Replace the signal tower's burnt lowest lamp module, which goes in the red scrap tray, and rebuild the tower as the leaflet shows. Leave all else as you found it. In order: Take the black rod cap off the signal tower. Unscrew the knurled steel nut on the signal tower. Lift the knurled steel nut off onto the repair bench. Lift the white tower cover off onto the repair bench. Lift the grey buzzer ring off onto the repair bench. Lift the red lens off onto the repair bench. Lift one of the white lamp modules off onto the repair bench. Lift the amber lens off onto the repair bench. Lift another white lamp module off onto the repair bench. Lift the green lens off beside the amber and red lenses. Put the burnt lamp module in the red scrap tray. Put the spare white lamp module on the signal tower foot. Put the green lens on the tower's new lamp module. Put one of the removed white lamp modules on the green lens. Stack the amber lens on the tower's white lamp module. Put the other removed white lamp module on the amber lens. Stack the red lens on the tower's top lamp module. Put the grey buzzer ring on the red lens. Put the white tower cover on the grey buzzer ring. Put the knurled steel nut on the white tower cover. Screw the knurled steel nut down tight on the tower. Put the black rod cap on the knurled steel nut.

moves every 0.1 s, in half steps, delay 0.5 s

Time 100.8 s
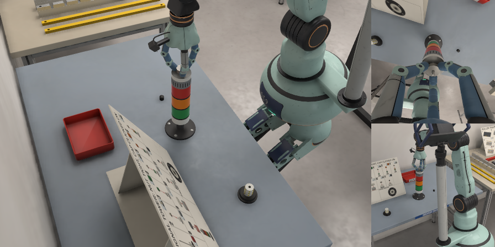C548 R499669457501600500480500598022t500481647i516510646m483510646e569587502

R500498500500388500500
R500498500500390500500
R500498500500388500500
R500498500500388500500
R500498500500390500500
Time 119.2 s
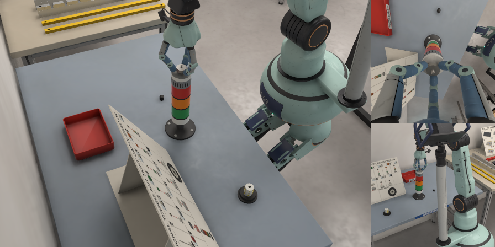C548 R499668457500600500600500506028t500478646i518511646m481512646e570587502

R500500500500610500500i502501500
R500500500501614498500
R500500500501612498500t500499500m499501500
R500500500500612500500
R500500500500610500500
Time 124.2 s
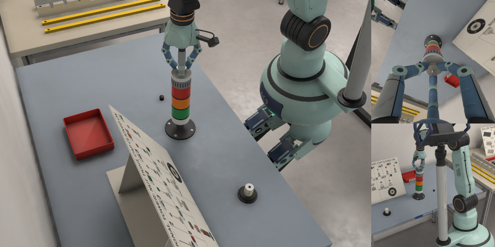C548 R499668457500600500415500447022t500481646i516510646m484510646e570587502

R500496500499390502500
R502496501499390502500m518490490
R502498501500398500500
R500498500500436500500
R500500500500476500500
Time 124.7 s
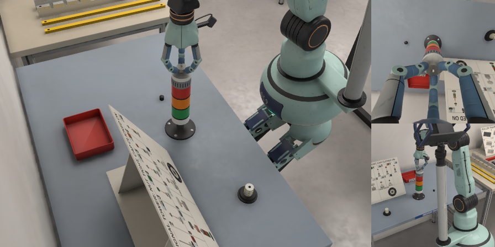C548 R499668457500600500500500400022t500481646i517509646m484510646e570587502

Rt500512494i484490491m515491492
Rt500510496i487492493m512493494
R500496500
R500480500
R500458500
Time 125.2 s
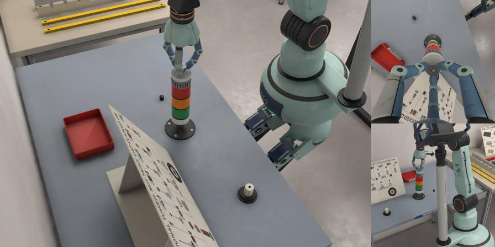C548 R499667457500600500579500438022t500481646i517509646m484510646e570587502

R499434502500502500500
R493418502t500511495i486491493
R471430513t500513494i484490491m515492492
R451454524t500515493i483489490m517491491
R439498530i482488489m518490490
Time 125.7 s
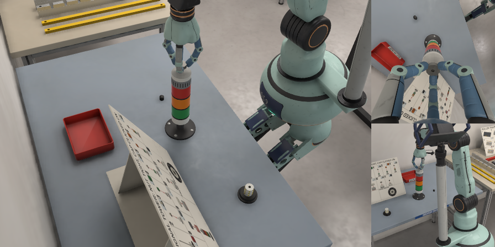C548 R499664457500600500579500439022t500480646i517509646m484510646e570587502

R439534530500502500500
R446566528t500513494i484490491m514492492
R454586524t500514493i482489490m516491491
R461598519502502501500t500515493i481489489m517490490
R466602516
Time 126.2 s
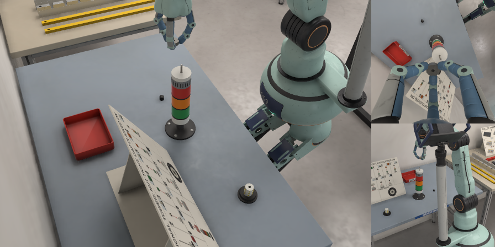C548 R492648460500600500578500438022t500481646i517509646m484510646e568587502

R468602517
R469602518499502502500
R470602517
R469604516
R470600514502502501500
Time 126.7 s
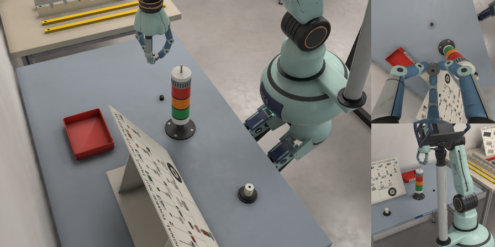C548 R479666466500600500578500437022t500481646i517509646m484510646e558592500

R473600514
R477600512499502502500
R481598510499502502500
R489584507
R496562502
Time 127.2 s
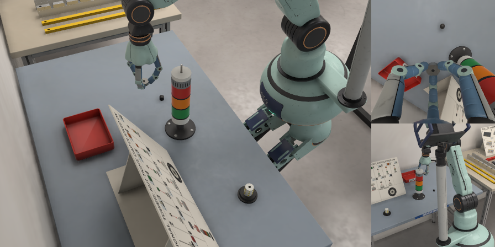C548 R470697471500600500577500436022t500481646i517509646m484509646e546600497

R500540500
R500528500
R500518500
R500510500
Rt500513494i484490491m514492493
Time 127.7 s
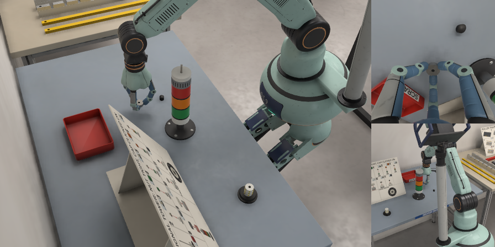C548 R464722474500600500576500435022t500481646i517509646m484509646e533611495

Rt500510495i487492493m511493494
R500500500500502500500
hold
hold
Rt500508497i490494495m509495496
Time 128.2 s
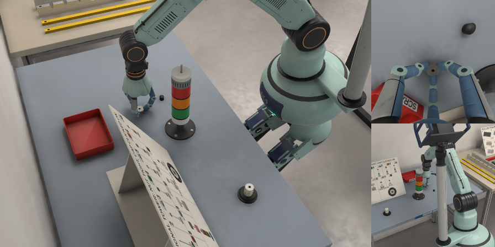C548 R464728474500600500576500435022t500481646i517509646m484509646e531614494

R500500500500498500500t500503499i497498499m503498499
Rt500499500i501500500m499501500
R500496500500500500500t500497500i503501500m497502500
R502480501t500495500i504502500m496502500
R503458500t500482500i516509500m484509500
R515430497500504500500t500483500i516510500m484509500
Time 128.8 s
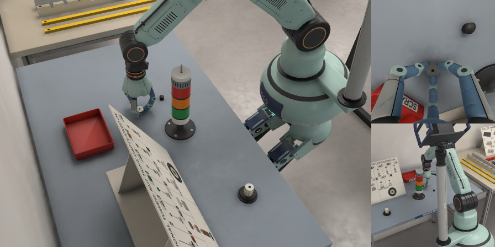C548 R464728474500600500575500434023t500480646i517509646m484509646e531614494

R528410495500508500500t500487500
R539400494500510500500
R543400492501514498500
R547402490501516498500
R547402490501516498500
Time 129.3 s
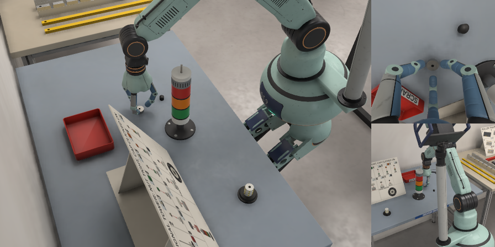C548 R465723474500600500576500435037t500472646i523512646m478513646e533612495

R549402491500516497500
R550402490500516497500
R551406485501516498500
R553412477501516498500
R556434458
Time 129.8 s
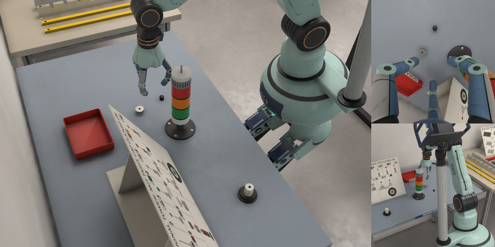C548 R476695472499600500567501426065t500460646i535520646m465520646e549597498

R553462445
R542494446
R530518457
R515528476
R505524491
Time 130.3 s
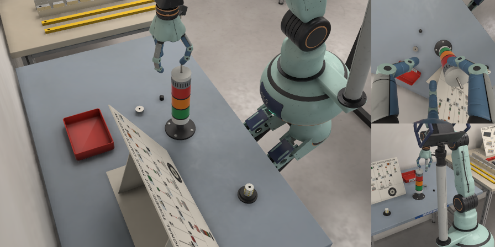C548 R491670467499600500555501417065t500460646i535520646m465520646e566588503

R500512500
hold
hold
hold
hold
